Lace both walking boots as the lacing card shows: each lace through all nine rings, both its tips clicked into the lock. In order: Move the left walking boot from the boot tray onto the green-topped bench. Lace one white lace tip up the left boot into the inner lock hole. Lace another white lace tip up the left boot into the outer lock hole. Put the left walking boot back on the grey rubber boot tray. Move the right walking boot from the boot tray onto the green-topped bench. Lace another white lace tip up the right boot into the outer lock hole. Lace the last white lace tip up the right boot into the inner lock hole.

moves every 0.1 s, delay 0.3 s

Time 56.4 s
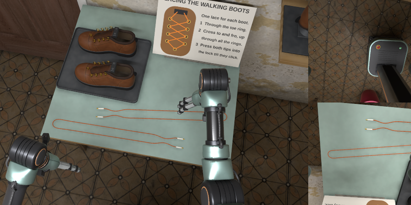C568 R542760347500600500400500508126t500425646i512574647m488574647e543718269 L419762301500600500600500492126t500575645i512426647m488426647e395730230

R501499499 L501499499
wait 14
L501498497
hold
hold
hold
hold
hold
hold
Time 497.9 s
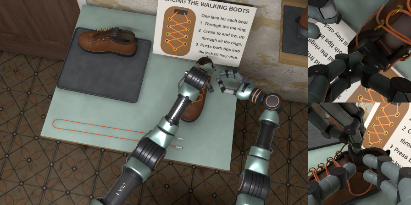C568 R573801396430532564565492576009t500487645i512513647m488512646e586789284 L557801406530578555416549476000t500497641i512495648m488500644e496783314

Lt500484489i500524486m500517491
Lt500485490i500518489m500516491
Lt500490494i500514492m500511494
Lt500495498i500509496m500507497
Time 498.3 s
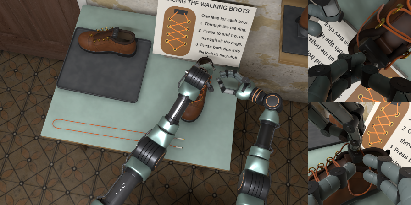C568 R573801396430532564565492576009t500487645i512513647m488512646e586789284 L557800406530578555416549476000t500498641i512500646m488501645e496782314

Lt500499500i500506497m500504498
Lt500503502i500503499m500501500
Lt500502501
Li500504498
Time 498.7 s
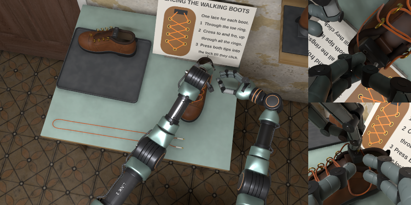C568 R573801396430532564565492576009t500487645i512513647m488512646e586789284 L557800406530578555416549476000t500498642i512499646m488500645e496782314

hold
hold
L499497499
L499495499
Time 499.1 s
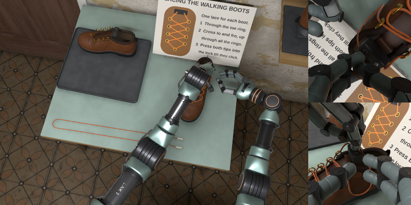C568 R573801396430532564565492576009t500487645i512513647m488512646e586789284 L557800406530578555416549476000t500500642i512498647m488499646e496782314

L499493498t500500501
L499493497i500505497m500503498
L499491496t500499500i500506497m500504498
L499490496t500498500i500507497m500505498
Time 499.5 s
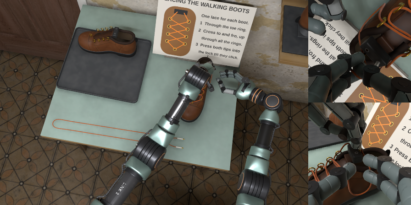C568 R573801396430532564565492576009t500487645i512513647m488512646e586789284 L557798406530578555416549476000t500500642i512498647m488499646e496781314

L499488495t500497499i500507496
L499490495t500496498i500508495m500506497
L499493496t500495498i500509496m500507497
L499495498i500510495m500508496
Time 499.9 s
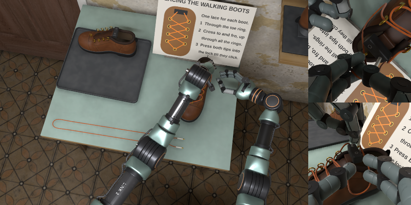C568 R573801396430532564565492576009t500487645i512513647m488512646e586789284 L557795406530578555416549476000t500499642i512498647m488499646e496780314

Lt500494497
Lt500493497i500511495m500509496
Lt500493496i500511494m500509495
Lt500492496i500512494m500510495
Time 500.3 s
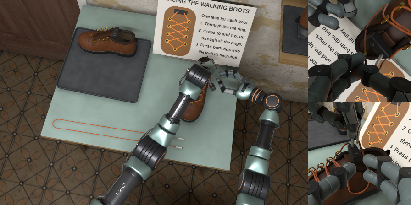C568 R573801396430532564565492576009t500487645i512513647m488512646e586789284 L558793405530578555416549476000t500499642i512499647m488499646e496779314

Lt500491495i500513493m500511495
Lt500490495
Lt500490494i500514492m500511494
L498500498t500489494m500512494
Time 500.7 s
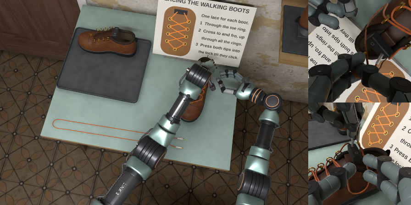C568 R573801396430532564565492576009t500487645i512513647m488512646e586789284 L558793405530578555416549476000t500498642i512499647m488500646e496779314

Lt500488493i500515492m500513493
hold
Lt500487492i500516491
Lt500486492m500514493
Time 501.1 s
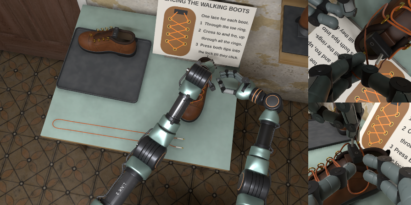C568 R573801396430532564565492576009t500487645i512513647m488512646e586789284 L557793405530578555416549476000t500498642i512500647m488501646e496779314

Lt500486491i500517490m500514492
Lt500485491m500515492
Lt500484490i500518490m500515491
Lm500516491
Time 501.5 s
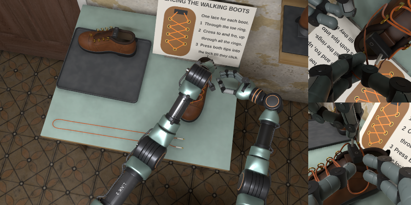C568 R573801396430532564565492576009t500487645i512513647m488512646e586789284 L557793405530578555416549476000t500498642i512500646m488501645e496779314

Lt500483489i500519489
Lm500516490
Lt500482488i500520488m500517490
Lt500481487
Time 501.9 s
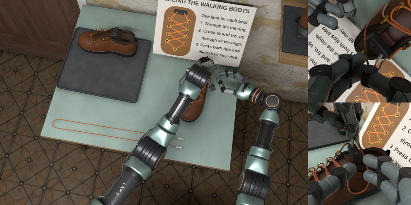C568 R573801396430532564565492576009t500487645i512513647m488512646e586789284 L557793405530578555416549476000t500498642i512500646m488502645e496779314

R501498495 Li500521487m500518489
R505497491
R512496485
R517495480
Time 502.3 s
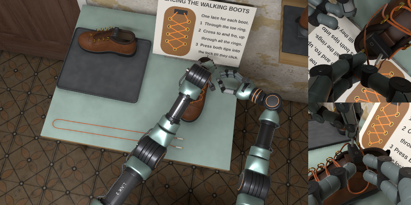C568 R573800396430532563565492576009t500487645i512513647m488512646e587789284 L557793405530578555416549476000t500497642i512501646m488502645e496779314

R517496476498499503500 L500497498
R513498475495498507500 L500495497
R505501476490497512500 L501491496
R498505477486495518500 L502488496499501499500
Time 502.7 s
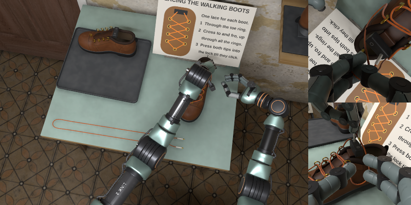C568 R580799388429532563565493576009t500487645i512513647m488512646e590799280 L557793405530578555416549476000t500497642i512501646m488502645e496779314

R493507477483493521500 L503484496
R493507477481493522500 L503483496499501499500
R494504476480492522500 L503484494499502500500
R495503476481492522500 L502486493499503501500
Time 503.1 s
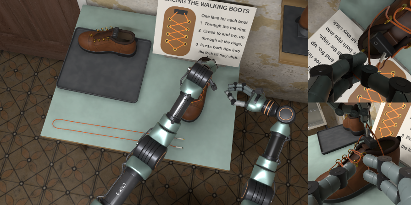C568 R579801379419524554558521579009t500487645i512513647m488512646e593803277 L559789404531579554416549477000t500497642i512501646m488502645e496774314

R497501477483492520500 L501490490498507503500
R498501480485493517500 L499495487498511506500
R499499486490495512500 L497498485498514508500
R498499492494497507500 L496500484498516509500
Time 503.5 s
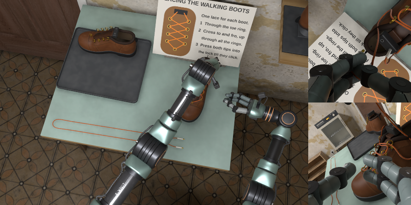C568 R577803370409508540537557574009t500487645i512513647m488512646e595805275 L560783401532580551414547480000t500497642i512501646m488502645e496767313

R499499496 L496500483497516509500
L496500483497516509500
L496501483497516509500
R498498498 L495503483497516509500
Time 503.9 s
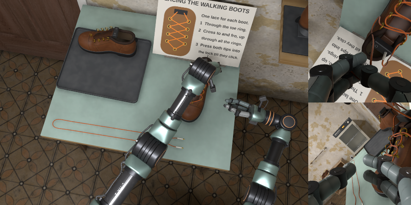C568 R577803366406500535526568569009t500487645i512513647m488512646e595806274 L560783395531585542406535498000t500497642i512501646m488502645e496766313

L494505484498516509500
L494506484498515509500
L493508485498514508500
L493508486498514508500
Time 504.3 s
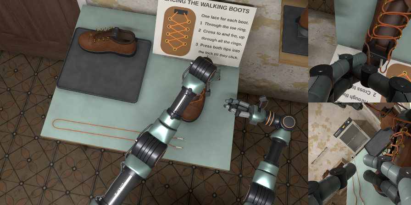C568 R577802366406500535526567569009t500487645i512513647m488512646e595806274 L558785389528590532405523520000t500497642i512501646m488502645e496764313

L492509486498514508500
L492508486498513509500
L493509486498514509500
L493508487498513508500
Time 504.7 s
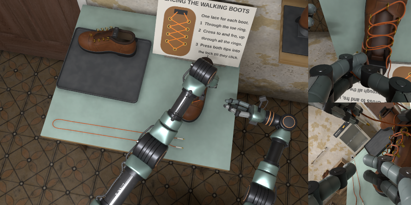C568 R577802366406500535526567569009t500487645i512513647m488512646e595806274 L556788385524594526408513536000t500497642i512501646m488502645e497767313

L494508488498512507500
L494507490498510506500
L496503493499506504500
L497501495
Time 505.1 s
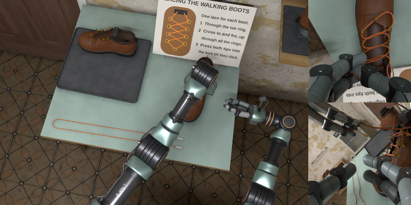C568 R577802366406500535526567569009t500487645i512513647m488512646e595806274 L553792379516597519417503555000t500497642i512501646m488502645e498771312

hold
hold
L499499499
hold
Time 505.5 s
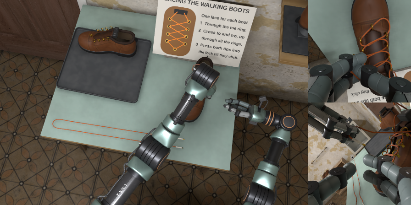C568 R577802366406500535526567569009t500487645i512513647m488512646e595806274 L552793377513598518420500559000t500497642i512501646m488502645e499772312

hold
hold
hold
hold
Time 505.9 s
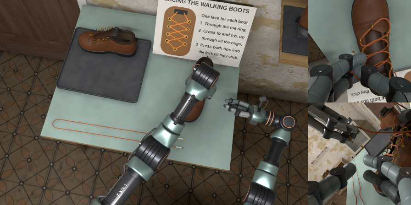C568 R577802366406500535526567569009t500487645i512513647m488512646e595806274 L552793378513598518420500559000t500497642i512501646m488502645e499771312

R499499499
hold
hold
R498498499
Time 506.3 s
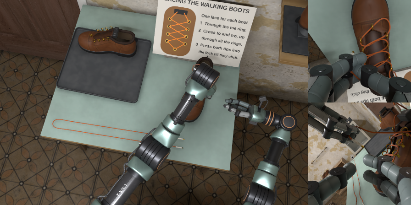C568 R577802366406500535526567569009t500487645i512513647m488512646e595806274 L552793378513598517419500559000t500497642i512501646m488502645e499771312

hold
hold
Rt500495502i500504501m500505502
Rt500479506i500520505m500519505
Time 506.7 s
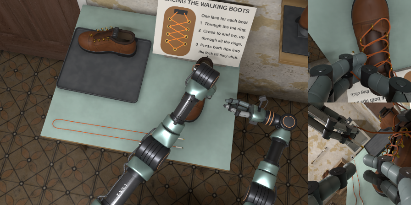C568 R577802366406500535526567569009t500487645i512513647m488512646e595806275 L552793378513598517419500559000t500497642i512501646m488502645e499771312

Rt500459505i500533505m500540505
Rt500450500i500550500m500546501
Rt500462496i500536497m500534498
Rt500476494i500523496m500523495
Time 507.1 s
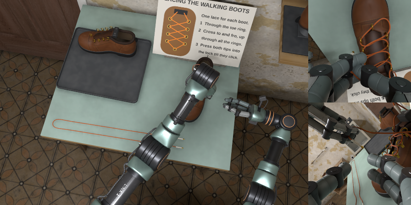C568 R577802366406500535526567569046t500467651i512530652m488530651e595806275 L552793378513598517419500559000t500497642i512501646m488502645e499771312

Rt500491497i500515496m500516496
Rt500495498i500510497m500511497
Rt500497499
Rt500500499i500501499m500500499
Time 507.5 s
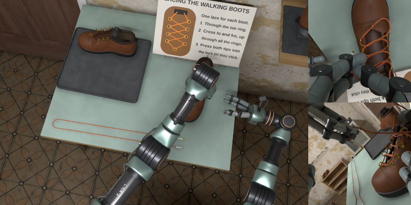C568 R577802366406500535526567569120t500428647i512566649m488565649e595806275 L552793378513598517419500559000t500497642i512501646m488502645e499771312

Rt500509499i500491499m500491499
Rt500512500i500489500m500489500
Rt500511499i500490499m500489499
Rt500508500i500489500m500489500
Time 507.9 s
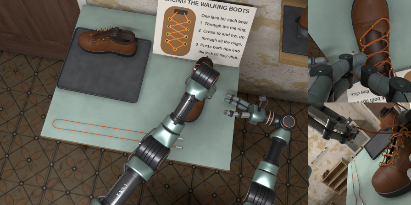C568 R577802366406500535526567569124t500429646i512570647m488570647e595806275 L552793378513598517419500559000t500497642i512501646m488502645e499771312

Rt500506500i500489500m500489500
Rt500505500i500488500m500488500
Rt500506500i500489500m500488499
Rt500507499i500489495m500488494
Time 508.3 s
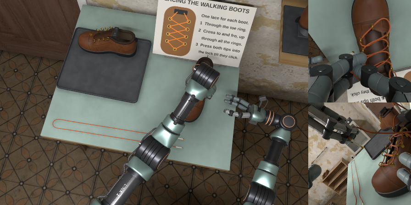C568 R577802366406500535526567569097t500441646i512556647m488555647e595806275 L552793378513598517419500559000t500497642i512501646m488502645e499771312

Rt500508500i500488491m500488489
Rt500508500i500487485m500487486
Rt500509496i500489488m500489490
Rt500509492i500490493m500490494
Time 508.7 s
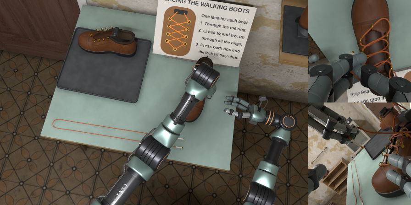C568 R577802366406500535526567569073t500449645i512540642m488539641e595806275 L552793378513598517419500559000t500497642i512501646m488502645e499771312

Rt500509489i500490498m500491498
Rt500512487i500487499m500488499
Rt500510491i500488500m500488500
Rt500508495i500495500m500495500
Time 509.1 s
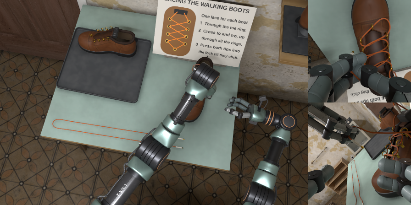C568 R577802366406500535526567569048t500461638i512527631m488526631e595806275 L552793378513598517419500559000t500497642i512501646m488502645e499771312

Rt500506499i500495500m500495500
Rt500505500
Rt500509501
Rt500503500m500499500
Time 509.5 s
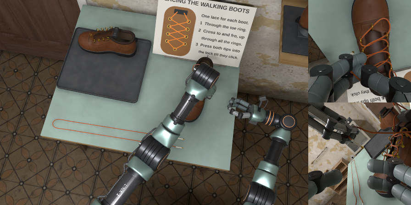C568 R577802366406500535526567569027t500473629i512517631m488516631e595806275 L552793378513598517419500559000t500497642i512501646m488503644e499771312

Rt500504499i500497499m500497499
Rt500505500i500499500m500499500
Rt500506500
Rt500501500
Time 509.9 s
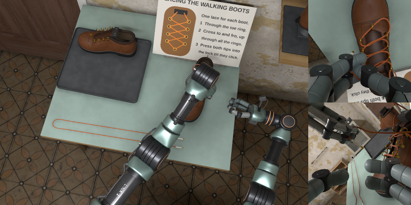C568 R577802366406500535526567569018t500479629i512513631m488513631e595806275 L552793378513598517419500559000t500497642i512501646m488503644e499771312

Rt500502499i500499499m500499499
Rt500502500i500501500m500501500
hold
hold
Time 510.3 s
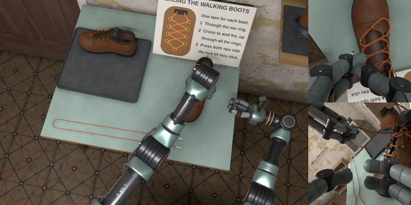C568 R577802366406500535526567569013t500483629i512513630m488513630e595806275 L552793378513598517419500559000t500497642i512501646m488503644e499771312

hold
hold
hold
hold
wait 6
